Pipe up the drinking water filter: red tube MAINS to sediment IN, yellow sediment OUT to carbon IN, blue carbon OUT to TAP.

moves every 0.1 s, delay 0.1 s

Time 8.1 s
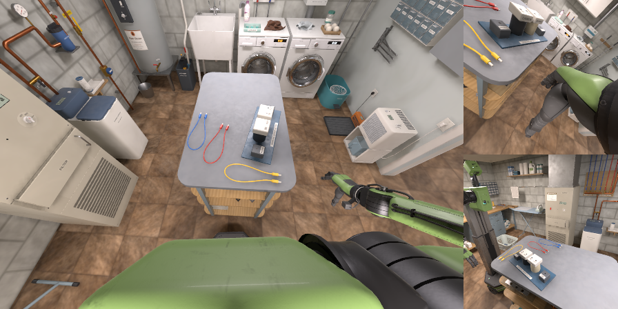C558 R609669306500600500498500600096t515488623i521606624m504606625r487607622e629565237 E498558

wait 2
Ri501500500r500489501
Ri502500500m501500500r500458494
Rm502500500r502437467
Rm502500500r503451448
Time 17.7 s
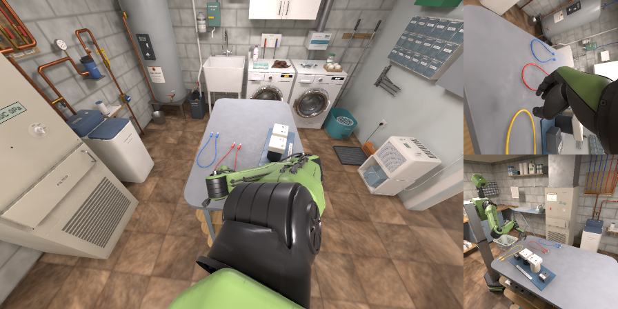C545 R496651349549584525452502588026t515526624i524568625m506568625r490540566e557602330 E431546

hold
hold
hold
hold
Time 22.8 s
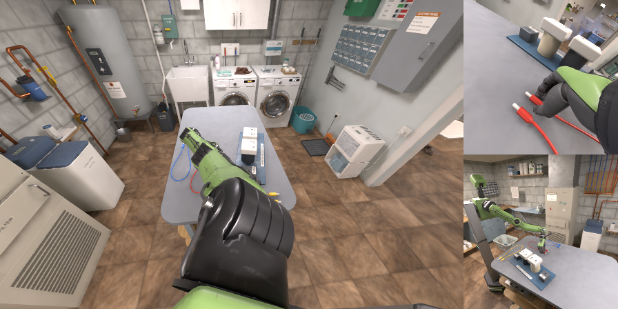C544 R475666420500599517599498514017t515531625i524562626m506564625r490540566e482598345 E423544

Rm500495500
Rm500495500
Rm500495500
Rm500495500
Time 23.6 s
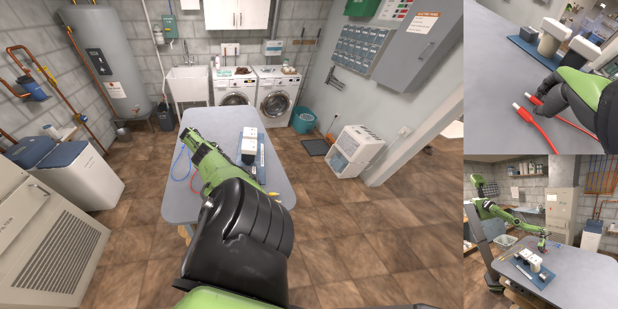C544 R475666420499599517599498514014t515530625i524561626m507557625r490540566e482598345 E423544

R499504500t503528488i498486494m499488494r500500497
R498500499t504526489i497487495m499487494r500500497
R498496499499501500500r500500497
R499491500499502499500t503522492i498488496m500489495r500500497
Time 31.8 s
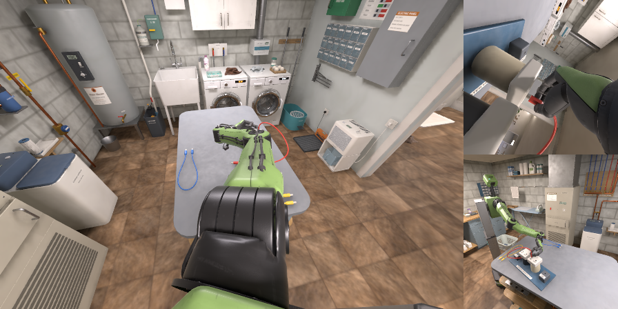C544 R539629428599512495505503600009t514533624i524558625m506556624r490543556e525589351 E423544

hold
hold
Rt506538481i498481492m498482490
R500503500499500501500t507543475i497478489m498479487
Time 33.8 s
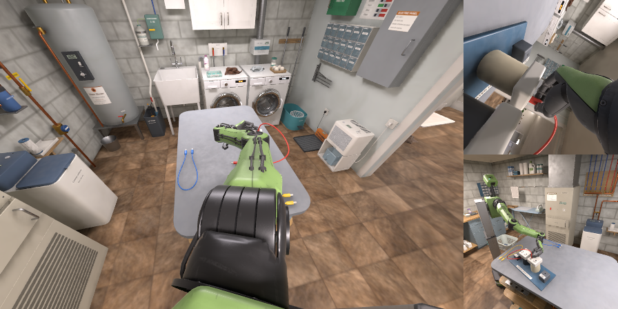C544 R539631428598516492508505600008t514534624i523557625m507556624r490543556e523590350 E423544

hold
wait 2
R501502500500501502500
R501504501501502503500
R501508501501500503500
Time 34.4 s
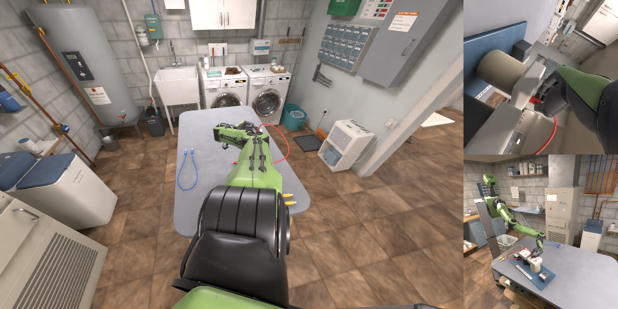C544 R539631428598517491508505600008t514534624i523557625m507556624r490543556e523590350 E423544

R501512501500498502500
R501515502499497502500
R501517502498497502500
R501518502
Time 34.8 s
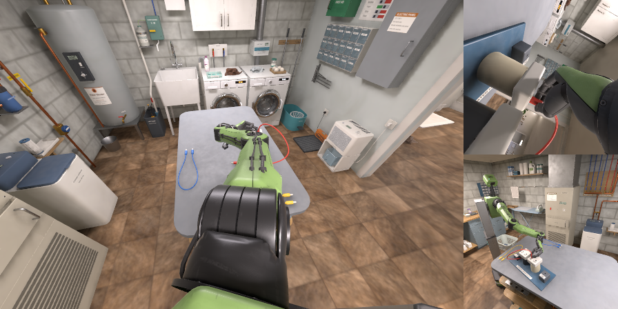C544 R539632430598519493507503600008t513534624i523557625m506556624r490543556e523590352 E423544

R501516502
R501510501498501501500
R501503500499503500500
R501500500499504500500
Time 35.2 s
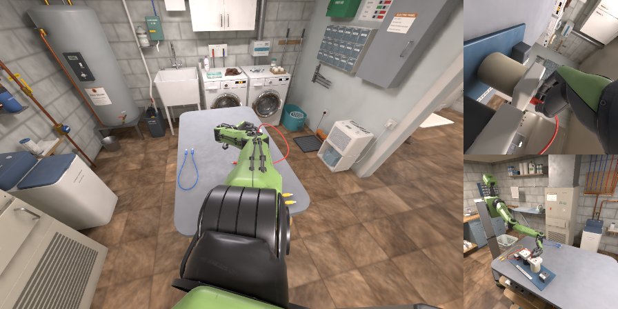C544 R539632430598519493507503600008t513534624i523557625m506556625r490543556e523590352 E423544

R501499499
R501499498500501500500
hold
hold
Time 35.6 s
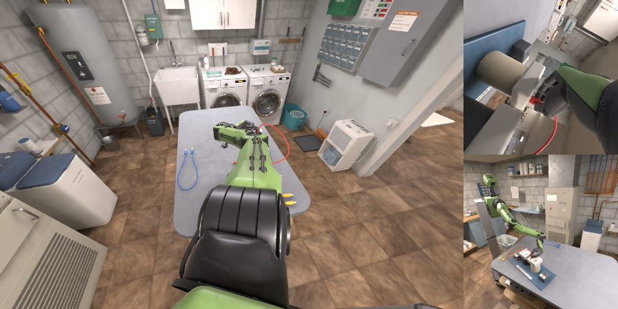C544 R539631428598518489510504599008t514534624i523557625m507556624r490543556e522590350 E423544

Rt505536482i497482492m498483491
Rt501513496i499494498m499494498
Rt500499500i500501500m499500500
Rt499498500i500502500m499502500
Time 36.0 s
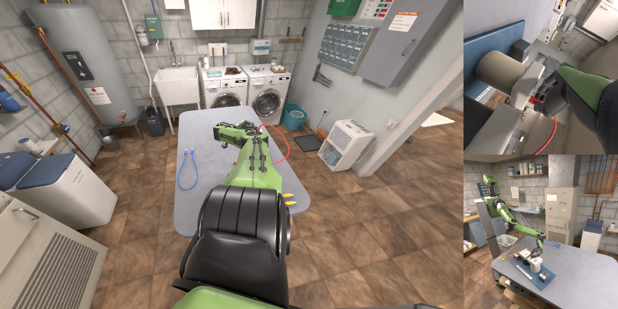C544 R539631428598518489510503599009t515533624i523558625m507557625r490543556e523590350 E423544

Rt499497500i500503500m500503500
Rt500497500i500504500m500504500
R500500500t500493500i500509500m500509500r500498504
Rt500495500i500507500m500508500r500497506
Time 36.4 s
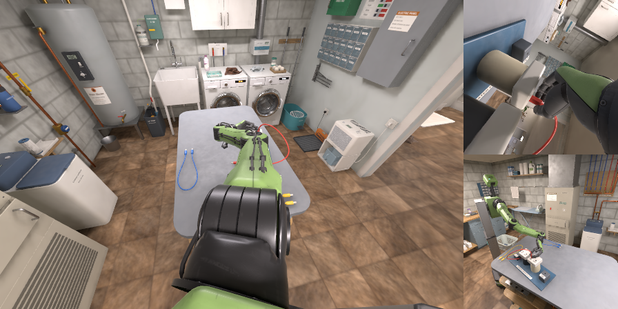C544 R539631428598518489511504599018t514529624i523563625m507561625r490543556e522590350 E423544

Ri500503500r500498507
Rr500499505
R500499500t501500500r500500504
R500495500502500499500
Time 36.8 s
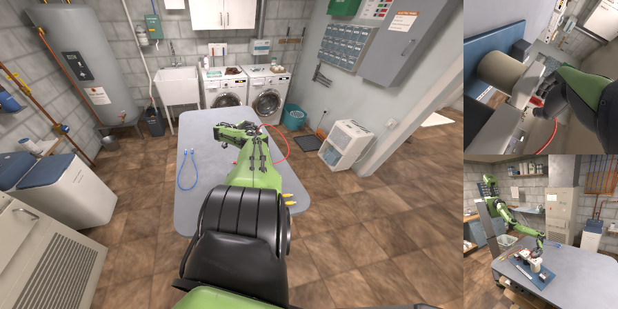C544 R539631428598519489511504599028t514525624i523568625m507568625r490540564e522590350 E423544

R500492499505499498500
R500492498506497496500t500501500
R500493496505495494500
R500495497503496496500
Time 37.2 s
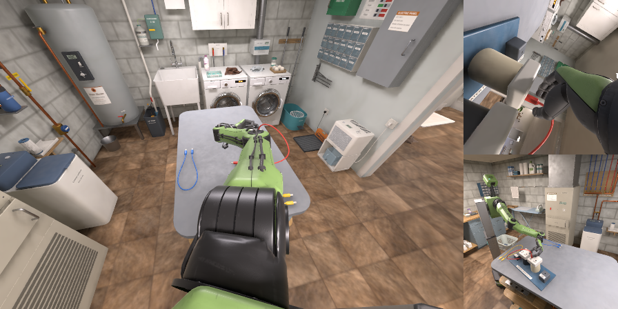C544 R539628428599515493507497600027t515525624i523568625m507568625r490540566e524589350 E423544

hold
hold
hold
Rt500504500i500495500m500495500
R500500499
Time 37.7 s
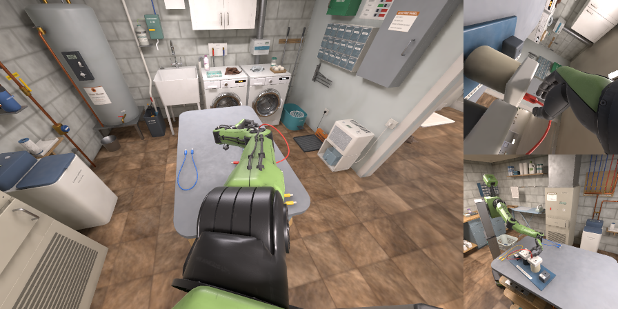C544 R539627427599513496505495600026t515526624i523567625m507568625r490540566e526587350 E423544

Rt500504500i500495500m500495500
Rt500504500i500495500m500495500
Ri500495500m500495500
Rt500504500i500495500m500495500
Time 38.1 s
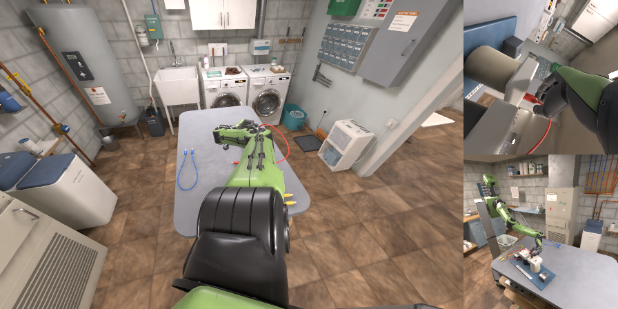C544 R539627427599513496505495600014t515531624i523561626m507561625r490540566e526587350 E423544

Rt500504500i500500499m500495500
Rt500504500i500500499m500495500
Rt500504500m500495500
Rt500504500m499494500
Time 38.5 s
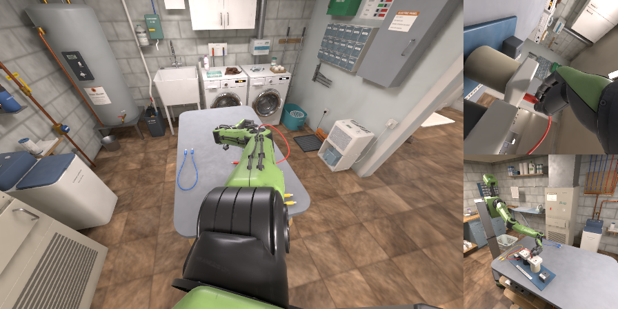C544 R539627427599513496505495600007t515536624i524560625m507555626r490540566e526587350 E423544

Rt500504500m499494499
Rt500506500m500498499
Rt501512496i499495499m499493496
Rt504532484i497484494m498482490r500500498
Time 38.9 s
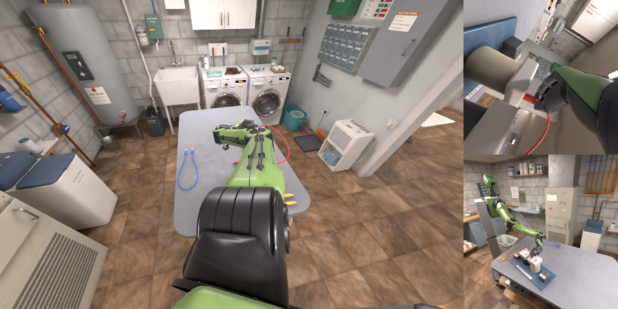C544 R539627427599513496505495600005t515538625i524560625m507555627r490540566e526587350 E423544

Rt507547468i496475488m497472482r500500497
Rt508547468r500500497
R501501499t508546469r500500497
R502504500500498500500t507542474i498481491m497476485r500500497
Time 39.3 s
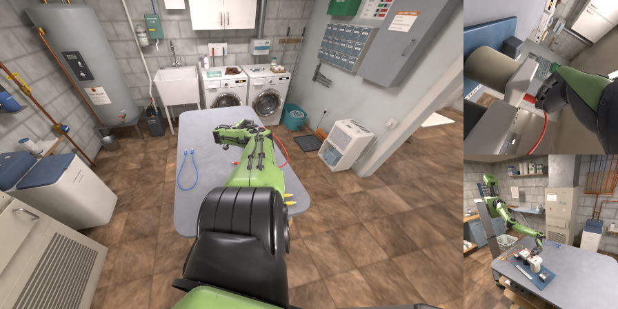C544 R539627427599513496505495600000t515540624i522556624m507554626r490540563e526587350 E423544

R502508501499497501500t506538478i499484493m498478487r500500497
R502512502499497501500t505534482i499486494m498480489
R503516502498496502500t504529486i499488496m498482491r500501498
R503519502498496502500t504525490i498491497m499484493r500502499
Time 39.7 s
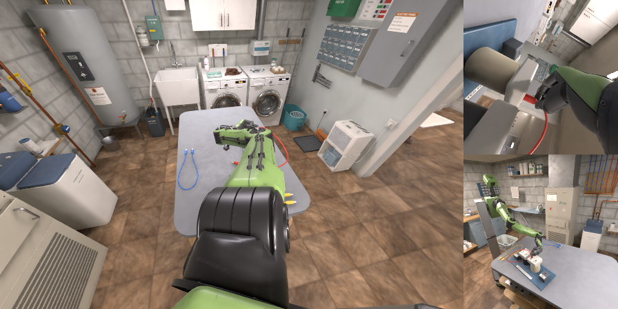C544 R539627429599513499501495600000t514539624i523556624m506553626r490540559e527587352 E423544

R504520502498497502500t503520493i500493498m499488495r500501501
R504520503t502515495i500495499m499491496
R504514503499501501500t502511497i500497499m500493497r500499502
R504505501500504500500
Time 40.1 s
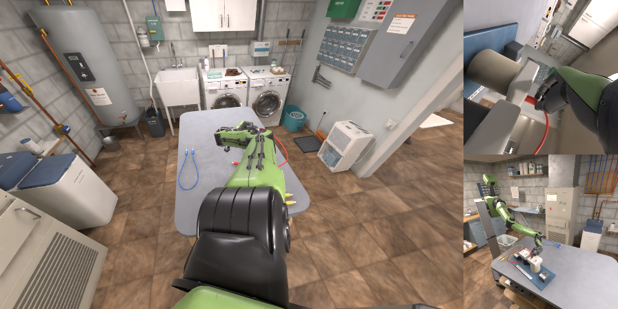C544 R539629430599513502498496600002t514537625i523557625m506552626r490541560e528588352 E423544

R504499500501506499500r500499502
R503497499501505499500i500496499r500500502
R503497498
Rr500500501
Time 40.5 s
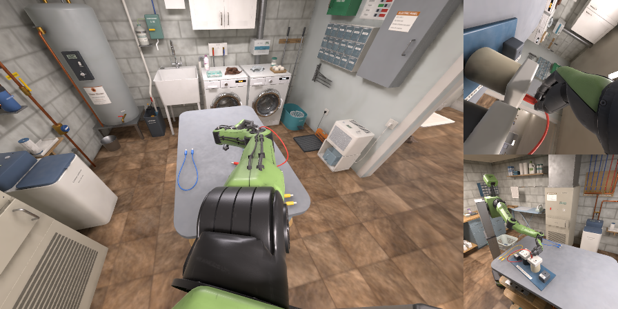C544 R539628427599513496504495600003t515537625i524558625m506553627r490541562e527587350 E423544

hold
hold
hold
hold
hold
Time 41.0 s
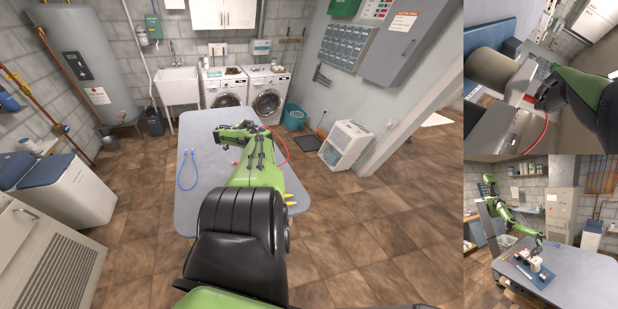C544 R539628427599513496504495600003t515537625i524558625m506553627r490541563e527587350 E423544

Rt501510497i499497499m500493497
Rt500504498i499501500m500500498r500500501
Rt500495499i500506500m500509498r500500503
Rt500490499i500508500m499513498
Rt500489500i500507500m499512499
Ri500504500m500506500
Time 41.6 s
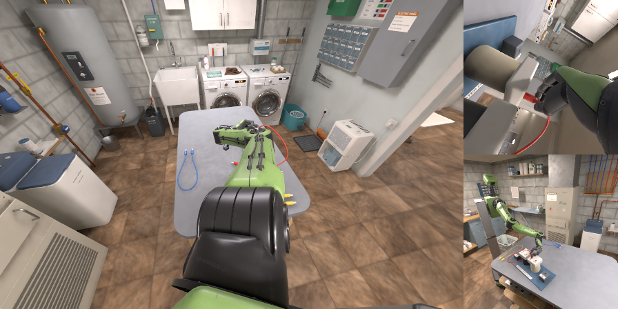C544 R539628427599513496505495600014t515533624i524563625m506561625r490540565e526587350 E423544

Rt500498500i500501500
R499499500
R495498500
R487494500499500501500
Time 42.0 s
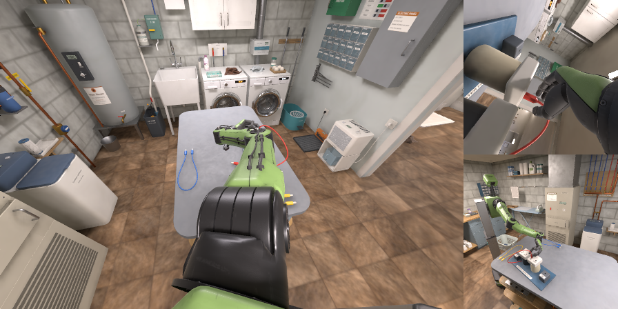C544 R539628427599512496505495600025t515527624i524567625m506567625r490541566e526587350 E423544

R477488500499500503500
R467479498499499503500
R459478494498497504500
R449484490495495508500
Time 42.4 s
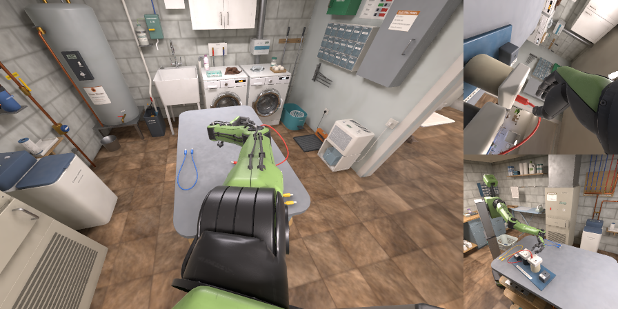C544 R532623427599515496505496600025t515527624i523567625m506567625r490541566e524585352 E423544

R442490487494493512500
R440492485494492513500
R440491484494490514500
R441489483495490514500
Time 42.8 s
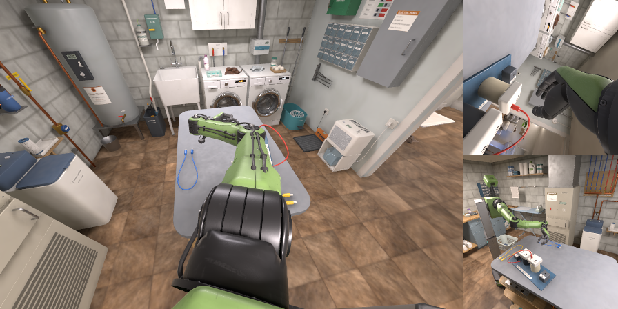C544 R506617423595530504495504600025t515527624i523567625m506567625r490541566e518586352 E423544

R442487482495489514500
R443485481496488514500
R444484480497488514500
R447483479498488514500
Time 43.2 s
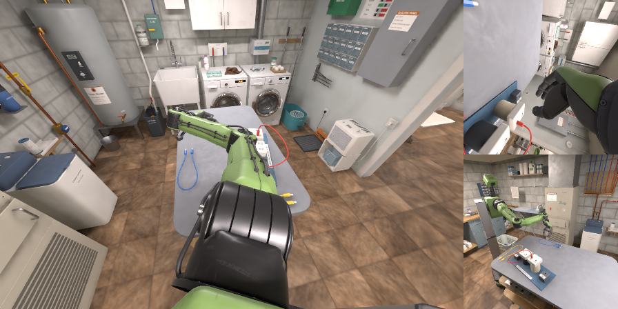C544 R481612416585550516477508597025t515527624i523567625m506567625r490541566e511589352 E423544

R454484480499489513500
R465488484499491510500
R478492489499494506500
R490497495
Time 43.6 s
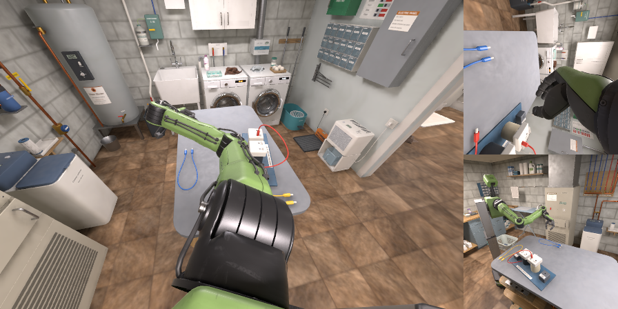C544 R460606409571565528460504592025t515527624i523567625m506567625r490541566e503593351 E423544

hold
hold
hold
B498500498
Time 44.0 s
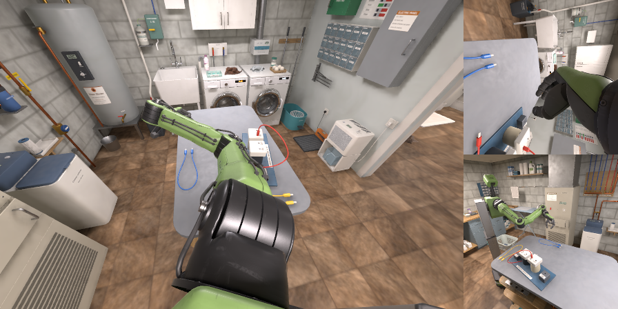C544 R458606407569567529458503591025t515527624i523567625m506567625r490541566e501593350 E423544

R500499500 B492500488
B483500473
R504499500 B473501457
R506499500 B465502445
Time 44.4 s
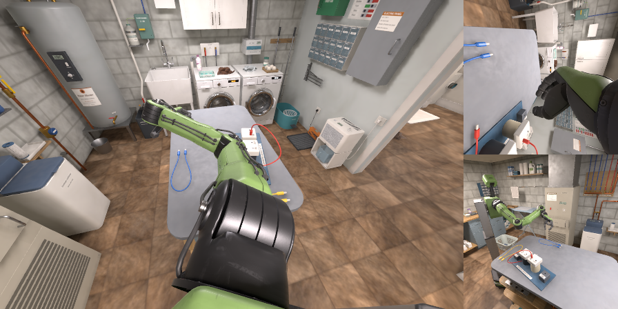C544 R458606407569566529458504591025t515527624i523567625m506567625r490541566e500593350 E423544

B460502437
B457502433
R499499499 B457503432
R499499499 B459502434
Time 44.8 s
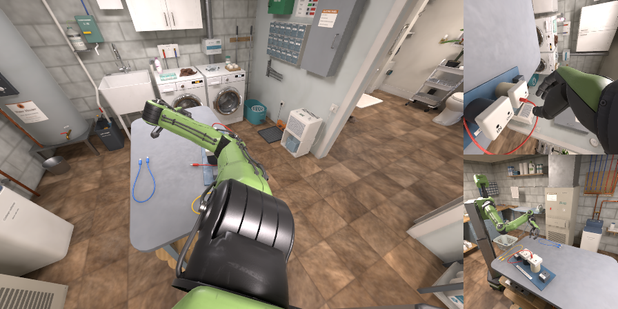C544 R458606407569566529458504591025t515527624i523567625m506567625r490541566e501593350 E423544

B464502443
B472501456
B481501469
R495501499 B491500486
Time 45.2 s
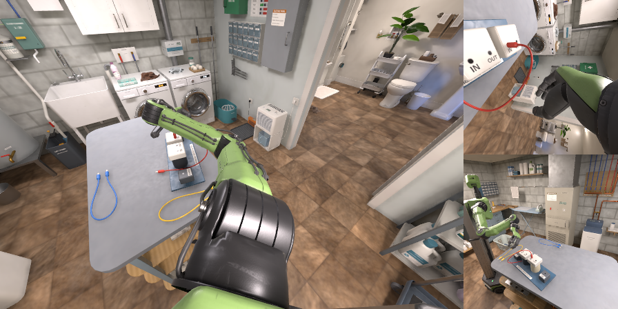C544 R458605408569567529458503591025t515527624i523567625m506567625r490541566e500593350 E423544

R495501499
hold
hold
hold
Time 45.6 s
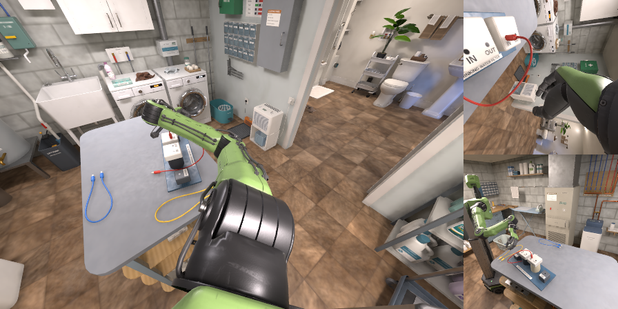C544 R458606408569567529458503591025t515527624i523567625m506567625r490541566e502593350 E423544

hold
hold
hold
R498502490501502503500t500501500i500499500m500498500
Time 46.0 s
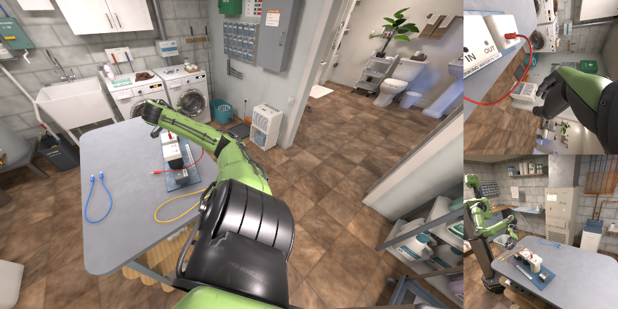C544 R458606408569567529458503591025t515527624i523567625m506567625r490541566e501593350 E423544

R495504480502505507500
R483505472503504515500m500499500
R469505468504502522500
R460507466503502527500
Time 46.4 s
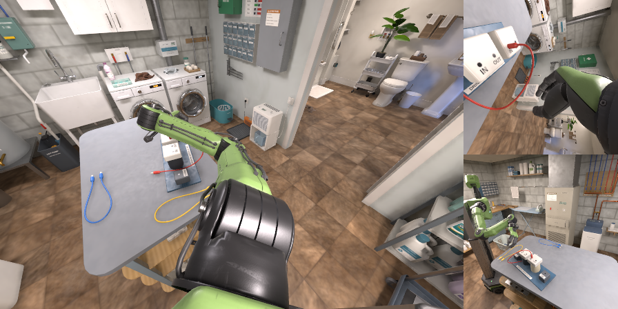C544 R454607400562573528462496593022t515528624i523566625m506565625r490541566e501596349 E423544

R458507466500504529500
R456508467495507529500
R455510469491509528500
R454516472488511524500
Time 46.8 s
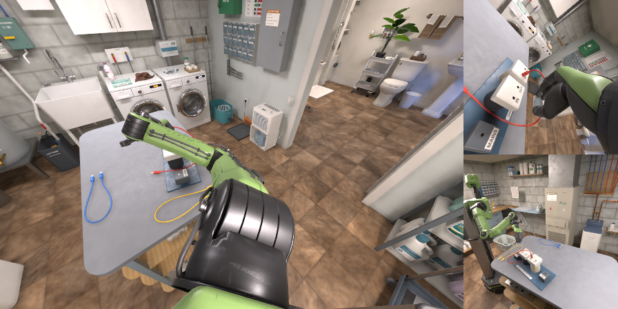C544 R433612385525594523475483595022t515528624i523566625m506566625r490541566e494603344 E423544

R454523476485512520500
R456531485486510514500
R460538495488506510500
R465544506494501508500
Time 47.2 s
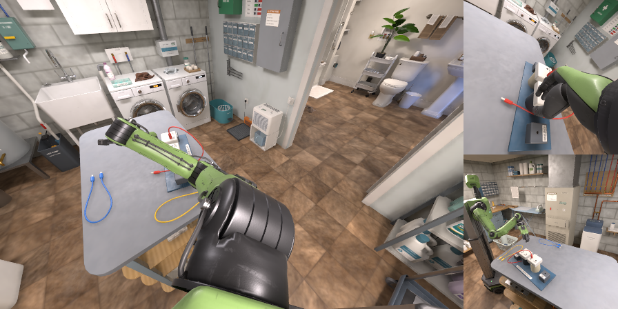C544 R413623376501600502493498600022t515528624i523566625m506566625r490541566e480610335 E423544

R470547515498497508500
R481549520501496506500
R492547521502495503500
R500539518503496501500
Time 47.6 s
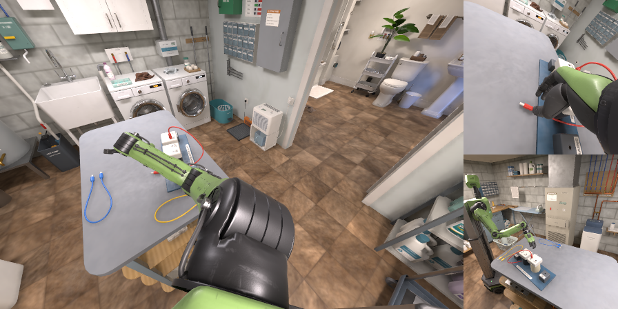C544 R402643382492600498491501600022t515528624i523566625m506566625r490541566e475613329 E423544

R504527513503497501500
R504513507
hold
hold
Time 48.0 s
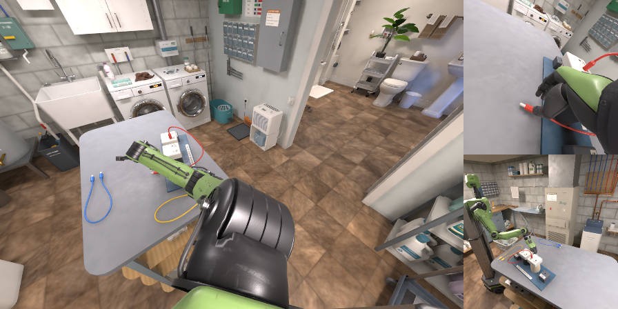C544 R402653386491600500487499599022t515528624i523566625m506566625r490541566e477615328 E423544

hold
R500505500500499499500
R500510499499498499500
R500516498
R501519499
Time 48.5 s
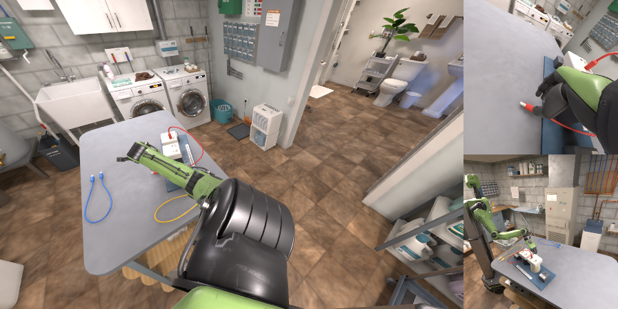C544 R403654386491600500486499599022t515528624i523566625m506566625r490541566e477615328 E423544

R502519500499500501500
R502516501
R501512500
R500509500500499500500
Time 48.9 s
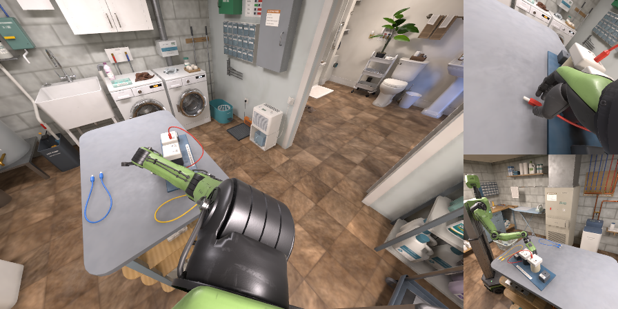C544 R403662386491600499485500599022t515528624i523566625m506566625r490541566e477617327 E423544

R500507499
R500505499
R500503500
R500502500500500500500
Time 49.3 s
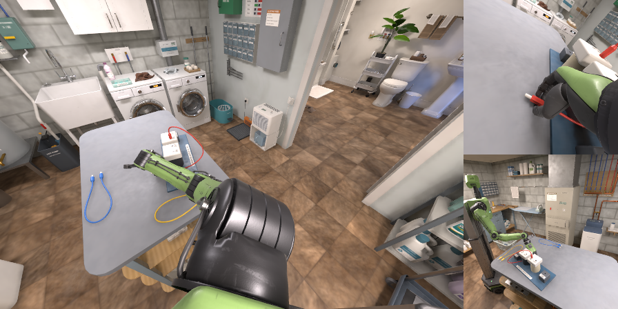C544 R403665386491600498484500599022t515528624i523566625m506566625r490541566e478617326 E423544

hold
hold
Rt500505500i500495500m500496501
hold
Rt500505500i500494500m500496500
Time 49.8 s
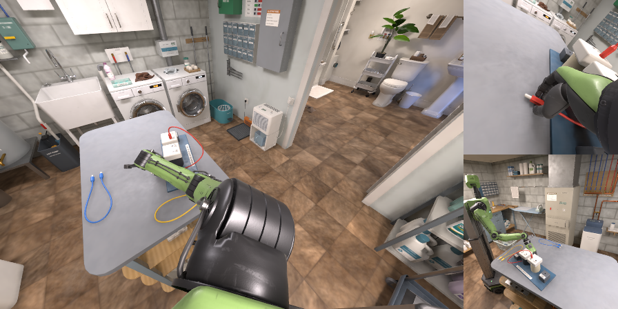C544 R403665386490600499484500599018t515530624i524563626m507564625r490541566e478617326 E423544

Rt500504500i500494500m500495500
Rt499500500i500499500m500495500
Rm500495500
Rt501512496i499493497m499497498r500500499
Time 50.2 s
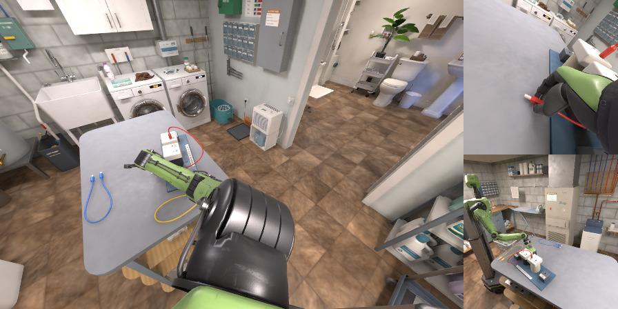C544 R403665386490600499484500599013t515531625i524560626m507559625r490541566e478617327 E423544

Rt502524492i498488496m499493496r500500497
Rt503531487i497485494m499489494
Rt503529488r500500497
R500500499i498485494r500500497
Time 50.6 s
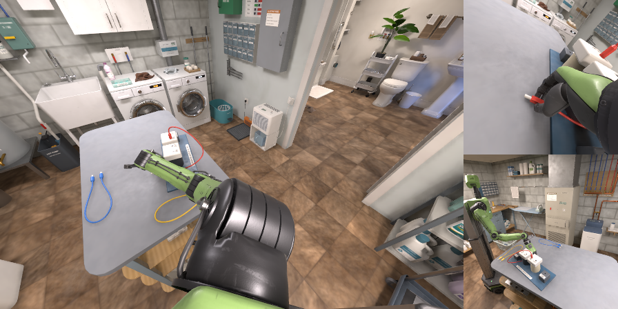C544 R403665386490600499484500599009t515534624i523559625m506559625r490541563e478617326 E423544

R500497499t504527488i498484494
R499493500r500500497
R499488500
R499484499501500500500t503520493i497488496m500492496r500501497
